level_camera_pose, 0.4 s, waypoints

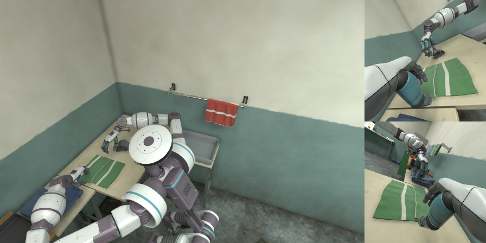R -588 1193 1207, -14 95 -29, -63 -31 -71, 44, tips 21 26 153, 30 90 154, 6 90 155. L -688 1196 930, 8 95 31, 1 31 -95, 44, tips 21 -26 154, 30 -90 155, 6 -91 154. Base. Camera 2093, 0 59 80, 100 -1 0
R353798552486595471437469429044t500500500i500500500m500500500 L328799482508595531501531405044t500500500i500500500m500500500 B500500500

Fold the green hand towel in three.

R362796548494599484411487456044 L337797480505599516539513409045
